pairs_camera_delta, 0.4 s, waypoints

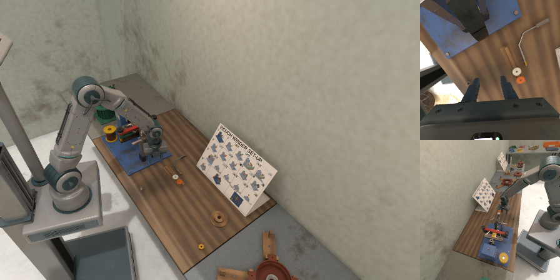R -284 110 1425, -10 73 68, 96 -12 26, 45. Base. Camera 2033, 9 -73 -68

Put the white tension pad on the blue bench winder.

position x=+98 y=+57 z=+53 rotation rx=+1.9 ry=-16.2 rz=-15.7 | base forward=+0 left=+0 turn_left=+0.0
